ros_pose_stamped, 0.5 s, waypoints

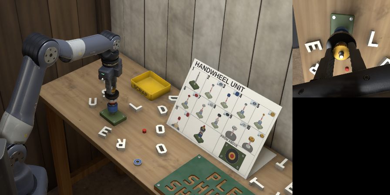R 439 -363 975, 0 1 -100, 86 -52 0, 29. Base. Camera -1140 -375 2153, 79 -7 -61, -8 -100 0
pose: {position: {x: 0.4391, y: -0.3629, z: 0.9754}, orientation: {x: -0.871, y: -0.491, z: -0.004, w: 0.002}}
gripper: {position: 0.0286}
base: {forward: 0.0000, left: 0.0000, turn_left: 0.000}

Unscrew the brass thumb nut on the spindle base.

pose: {position: {x: 0.4382, y: -0.3630, z: 0.9759}, orientation: {x: -0.565, y: -0.825, z: -0.004, w: -0.001}}
gripper: {position: 0.0386}
base: {forward: 0.0001, left: 0.0000, turn_left: 0.000}
